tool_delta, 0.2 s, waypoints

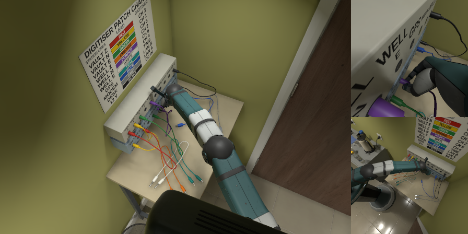R -111 1015 755, -53 84 -13, 41 39 82, 1, tips 14 35 123, 16 57 125, 6 45 63. Base. Camera 2004, -3 82 57, 100 4 0

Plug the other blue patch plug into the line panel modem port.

R510499505499501501499t505528487i506471485m500500500 B500500500
